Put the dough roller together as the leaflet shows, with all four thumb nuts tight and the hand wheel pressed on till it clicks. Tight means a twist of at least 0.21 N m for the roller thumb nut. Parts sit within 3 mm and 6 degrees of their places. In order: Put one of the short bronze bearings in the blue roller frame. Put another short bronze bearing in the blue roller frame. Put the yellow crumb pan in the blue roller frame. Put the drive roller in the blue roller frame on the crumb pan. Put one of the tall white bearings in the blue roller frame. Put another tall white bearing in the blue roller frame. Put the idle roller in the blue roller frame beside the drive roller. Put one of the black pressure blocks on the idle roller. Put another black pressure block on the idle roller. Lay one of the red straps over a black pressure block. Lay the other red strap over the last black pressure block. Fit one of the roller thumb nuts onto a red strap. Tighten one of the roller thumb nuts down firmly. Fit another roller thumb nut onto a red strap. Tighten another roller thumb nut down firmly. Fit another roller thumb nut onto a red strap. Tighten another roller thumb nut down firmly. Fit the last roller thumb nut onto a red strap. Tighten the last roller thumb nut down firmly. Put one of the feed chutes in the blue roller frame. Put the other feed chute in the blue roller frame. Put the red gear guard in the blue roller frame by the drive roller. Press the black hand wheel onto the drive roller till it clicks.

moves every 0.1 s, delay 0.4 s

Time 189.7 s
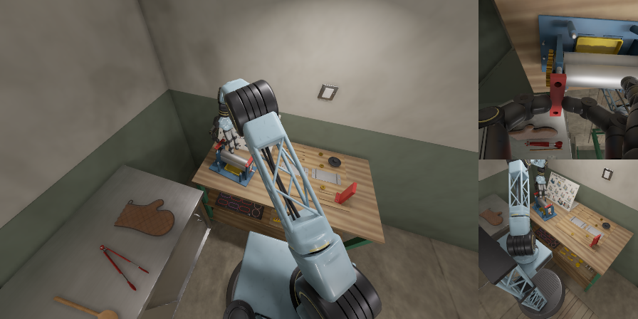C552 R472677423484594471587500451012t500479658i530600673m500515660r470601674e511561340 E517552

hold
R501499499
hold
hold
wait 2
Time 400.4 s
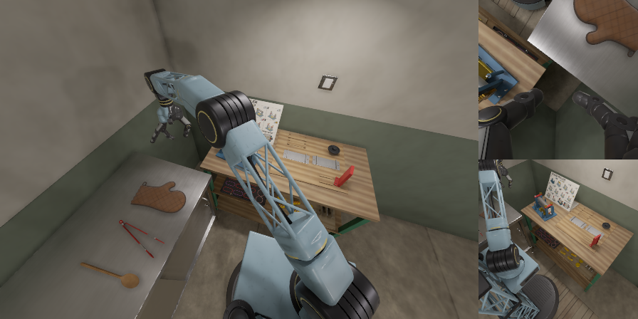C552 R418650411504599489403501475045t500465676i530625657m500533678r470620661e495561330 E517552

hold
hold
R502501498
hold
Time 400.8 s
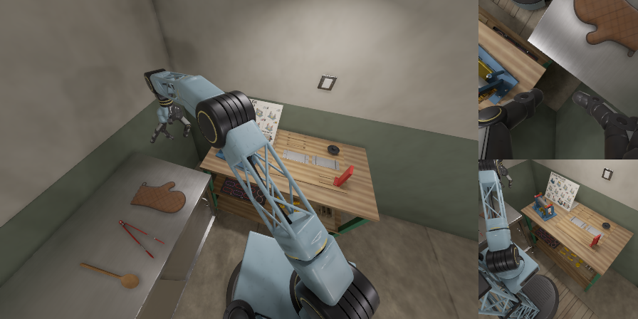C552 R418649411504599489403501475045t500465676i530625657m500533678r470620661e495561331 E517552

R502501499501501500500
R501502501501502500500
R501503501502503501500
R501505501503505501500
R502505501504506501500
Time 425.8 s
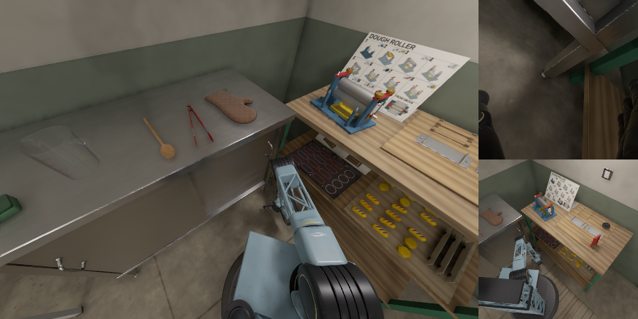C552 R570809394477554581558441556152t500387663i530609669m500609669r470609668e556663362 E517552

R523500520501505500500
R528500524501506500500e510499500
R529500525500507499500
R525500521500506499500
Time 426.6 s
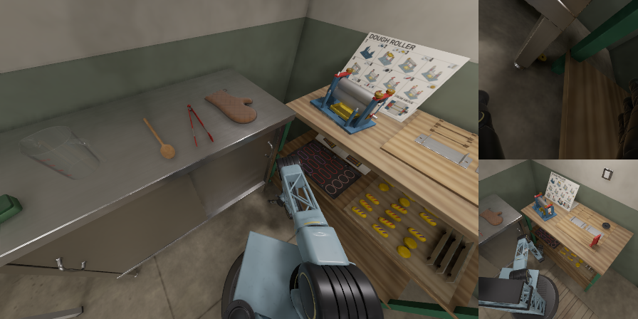C552 R585809407486553584564440548152t500387663i530609669m500609669r470609668e563662363 E517552

hold
R500501499
hold
R501501500
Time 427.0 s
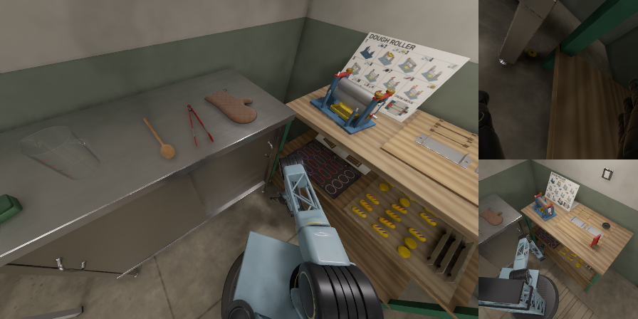C552 R589809410489553584565440546152t500387663i530609669m500609669r470609668e566661363 E517552

R502501502501501500500
R504502504501503501500
R507504506501505502500
R509506509500507503500
R512508512501509503500
R515508515501511504500e505508497
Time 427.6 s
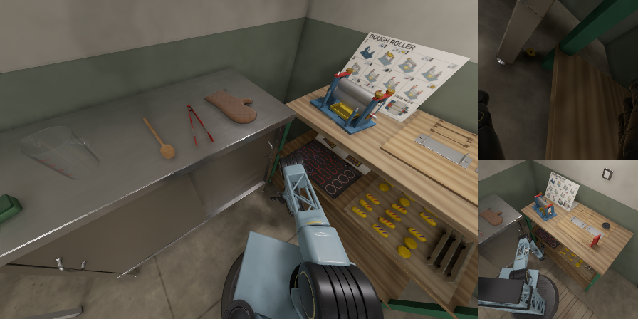C552 R590809411490552585566440545152t500387663i530609669m500609669r470609668e566662363 E517552

R513508516501512504500
R511507517501511504500
R507507516501509503500
R503506516501506501500
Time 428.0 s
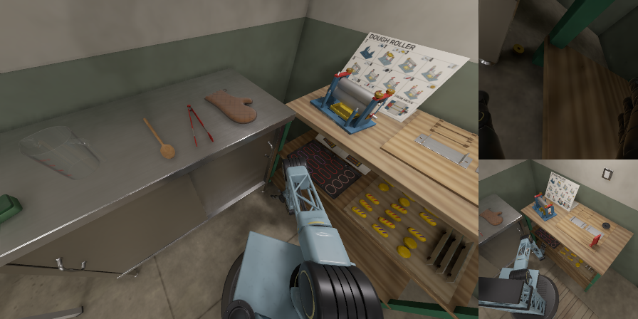C552 R594812415497551586573442537152t500387663i530609669m500609669r470609668e570664362 E517552

R498505517500503500500
R495504518
R492503518
R490503518
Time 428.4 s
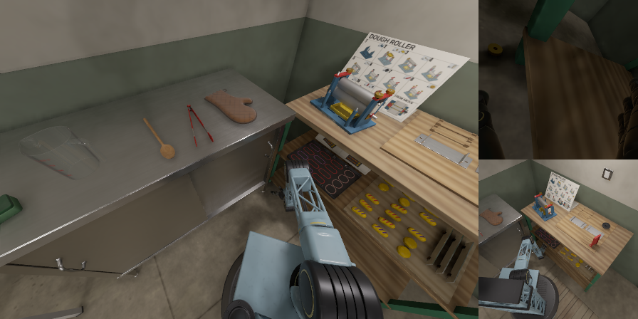C552 R599815423507550586581446524152t500387663i530609669m500609669r470609668e573666360 E517552

R490503518
R491503517
R492503515
R493502512
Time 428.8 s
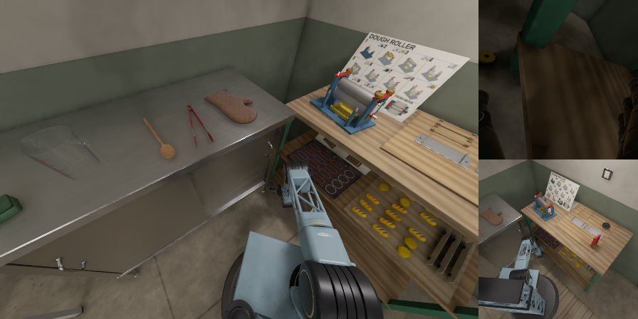C552 R596817431509550586581446523152t500387663i530609669m500609669r470609668e572668360 E517552

R495501509
R497500505
hold
hold
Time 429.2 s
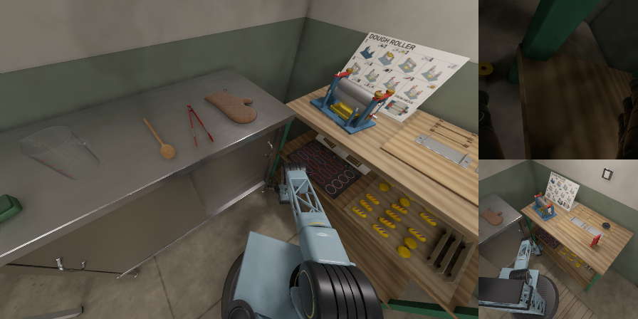C552 R593818438509550586581446523152t500387663i530609669m500609669r470609668e570670359 E517552

hold
R500500500
hold
hold
R499499501
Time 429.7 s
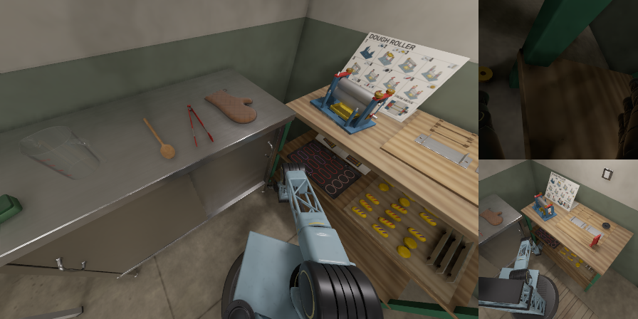C552 R591818440509550586581446523152t500387663i530609669m500609669r470609668e569671359 E517552

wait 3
R500500500
R498501502
R497501504
R497501505
R497500505
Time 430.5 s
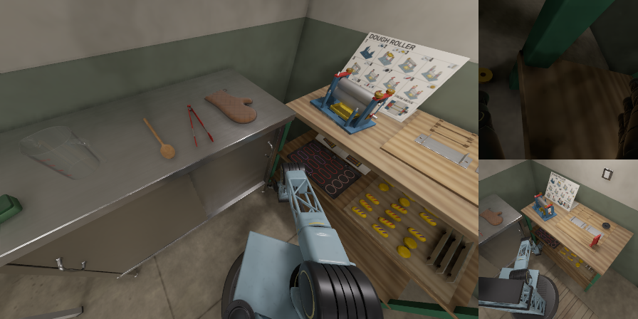C552 R591818440509550586581446523152t500387663i530609669m500609669r470609668e569670359 E517552

R497500505
R497500505
R497501504e493506499
R497501504e493506498
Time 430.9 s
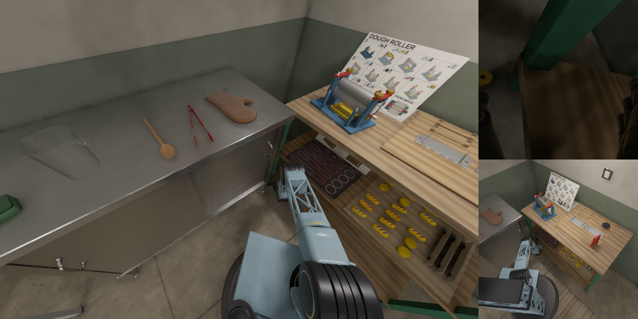C552 R590819442509550586581446523152t500387663i530609669m500609669r470609668e569671359 E517552

R497500504e495505498
R497500505e496505498
R497501504
R497501504
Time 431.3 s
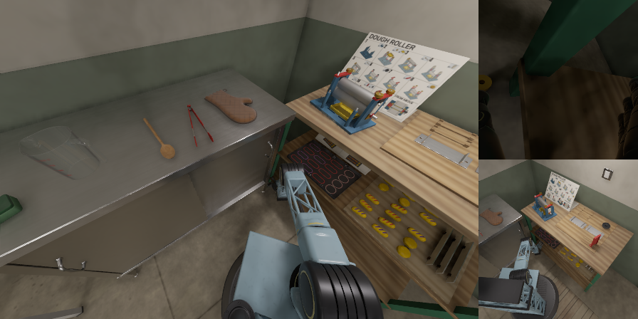C552 R589819444509550586581446523152t500387663i530609669m500609669r470609668e567671359 E517552

R498500504
R497501504
R497500505
R497501505
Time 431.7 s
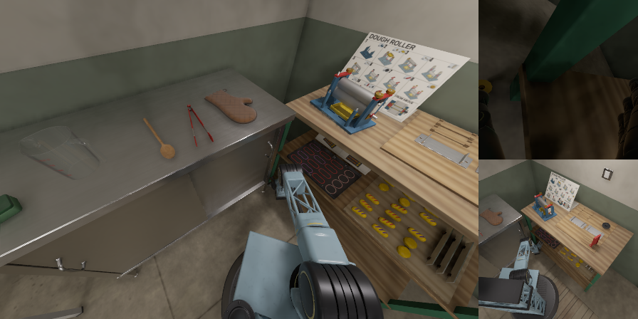C552 R587819446509550586581446523152t500387663i530609669m500609669r470609668e566672359 E517552

R497501504
R497501504
R497500505
R497500505
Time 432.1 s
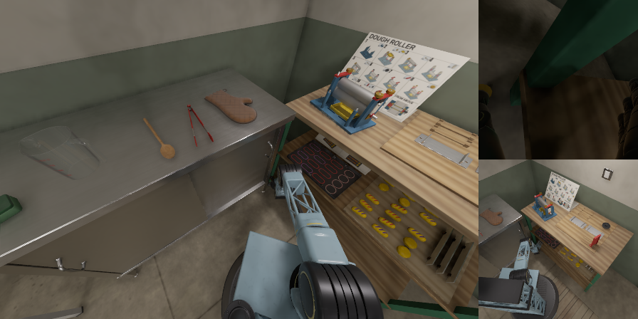C552 R586819448509550586581446523152t500387663i530609669m500609669r470609668e566673359 E517552

R497500504
R497500504
R497500504
R497500505
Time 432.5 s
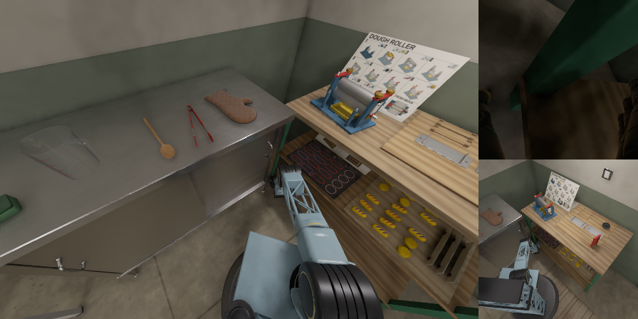C552 R585820450509550586581446523152t500387663i530609669m500609669r470609668e565674358 E517552

R497500505
R497500505
R497501504
R497502504
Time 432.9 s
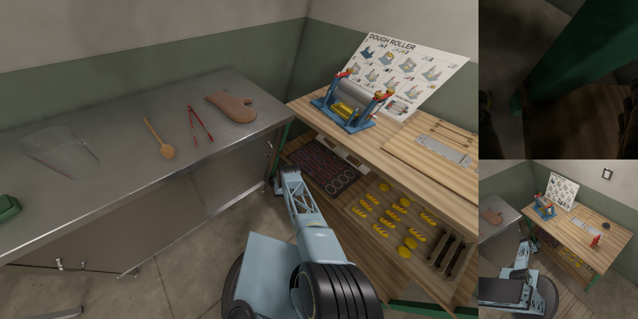C552 R584820452509550586581446523152t500387663i530609669m500609669r470609668e565675358 E517552

R497502504
R497502503
R497502503
R498502503
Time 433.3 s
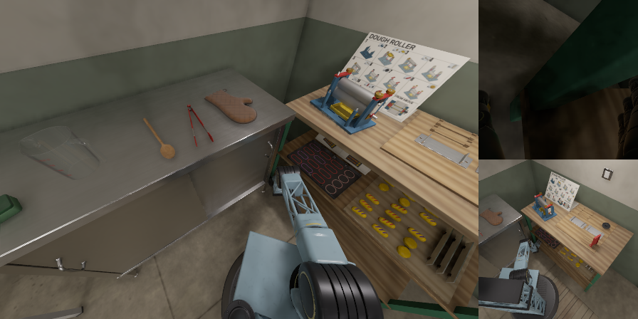C552 R582820454509550586581446523152t500387663i530609669m500609669r470609668e564676358 E517552

R500502502
R500502500
hold
hold
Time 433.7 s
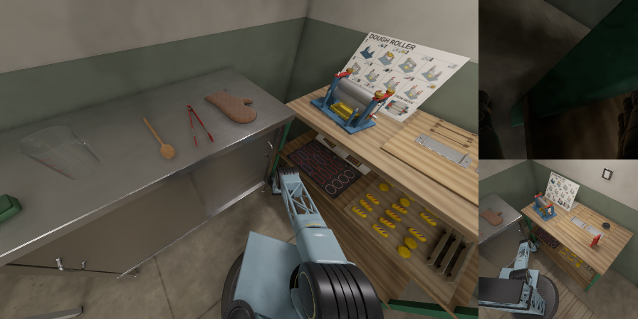C552 R581821456509550586581446523152t500387663i530609669m500609669r470609668e563677357 E517552

hold
hold
R501503500e497509498
R501506500e497512498
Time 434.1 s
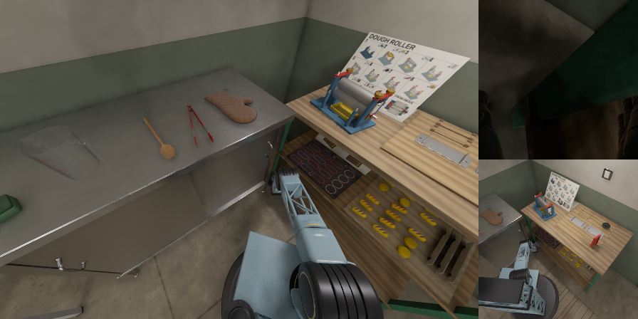C552 R581822457509550586581446523152t500387663i530609669m500609669r470609668e563679356 E517552

R500506499
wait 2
R500500499500500500500
hold
R500500500t500500499
